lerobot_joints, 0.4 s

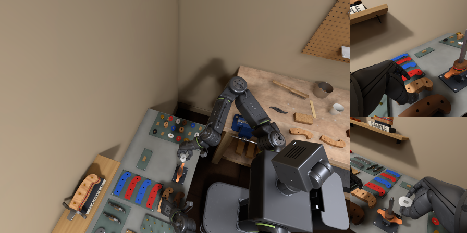R joints 110 52 -104 135 58 -62 107, 455 -77 185, 5 42 -91, 100 -9 2, 14, tips 13 20 104, 13 56 105, 5 37 53, -9 36 47, -18 35 42. L joints 107 58 -124 128 42 -37 97, 474 122 83, 0 -40 -92, -99 12 -5, 24, tips 13 -14 104, 13 -64 106, 6 -36 62, -8 -34 55, -18 -33 50. Torso joints 740. Base. Camera 409 237 1122, 14 -50 -86, -97 -25 -1
{"right_j1.pos": 109.8, "right_j2.pos": 51.9, "right_j3.pos": -104.0, "right_j4.pos": 134.9, "right_j5.pos": 58.1, "right_j6.pos": -62.5, "right_j7.pos": 107.5, "right_grip.pos": 17, "right_thumb_x.pos": 13.0, "right_thumb_y.pos": 20.3, "right_thumb_z.pos": 104.0, "right_index_x.pos": 13.2, "right_index_y.pos": 56.4, "right_index_z.pos": 105.1, "right_middle_x.pos": 5.2, "right_middle_y.pos": 37.4, "right_middle_z.pos": 52.8, "right_ring_x.pos": -8.7, "right_ring_y.pos": 35.8, "right_ring_z.pos": 46.6, "right_little_x.pos": -18.3, "right_little_y.pos": 35.1, "right_little_z.pos": 42.4, "left_j1.pos": 107.0, "left_j2.pos": 57.7, "left_j3.pos": -124.5, "left_j4.pos": 127.8, "left_j5.pos": 41.8, "left_j6.pos": -37.0, "left_j7.pos": 96.5, "left_grip.pos": 29, "left_thumb_x.pos": 12.7, "left_thumb_y.pos": -14.1, "left_thumb_z.pos": 104.1, "left_index_x.pos": 12.9, "left_index_y.pos": -64.5, "left_index_z.pos": 105.7, "left_middle_x.pos": 5.6, "left_middle_y.pos": -36.3, "left_middle_z.pos": 62.0, "left_ring_x.pos": -8.1, "left_ring_y.pos": -33.8, "left_ring_z.pos": 55.4, "left_little_x.pos": -18.3, "left_little_y.pos": -33.1, "left_little_z.pos": 49.8, "t1.pos": 740.2, "forward.pos": 0.0, "left.pos": 0.0, "turn_left.pos": 0.0}

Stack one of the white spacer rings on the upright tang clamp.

{"right_j1.pos": 108.6, "right_j2.pos": 44.1, "right_j3.pos": -102.9, "right_j4.pos": 131.6, "right_j5.pos": 57.0, "right_j6.pos": -63.6, "right_j7.pos": 112.0, "right_grip.pos": 0, "right_thumb_x.pos": 15.4, "right_thumb_y.pos": 35.3, "right_thumb_z.pos": 100.0, "right_index_x.pos": 15.2, "right_index_y.pos": 42.3, "right_index_z.pos": 101.1, "right_middle_x.pos": 5.2, "right_middle_y.pos": 36.9, "right_middle_z.pos": 53.5, "right_ring_x.pos": -8.7, "right_ring_y.pos": 36.4, "right_ring_z.pos": 46.7, "right_little_x.pos": -18.0, "right_little_y.pos": 35.1, "right_little_z.pos": 42.3, "left_j1.pos": 106.8, "left_j2.pos": 57.7, "left_j3.pos": -124.4, "left_j4.pos": 127.9, "left_j5.pos": 41.5, "left_j6.pos": -37.0, "left_j7.pos": 96.7, "left_grip.pos": 29, "left_thumb_x.pos": 12.6, "left_thumb_y.pos": -14.1, "left_thumb_z.pos": 104.1, "left_index_x.pos": 12.8, "left_index_y.pos": -64.6, "left_index_z.pos": 105.7, "left_middle_x.pos": 5.6, "left_middle_y.pos": -36.5, "left_middle_z.pos": 61.7, "left_ring_x.pos": -8.1, "left_ring_y.pos": -33.8, "left_ring_z.pos": 54.7, "left_little_x.pos": -18.2, "left_little_y.pos": -33.1, "left_little_z.pos": 49.9, "t1.pos": 741.2, "forward.pos": -0.1, "left.pos": -0.1, "turn_left.pos": 0.0}
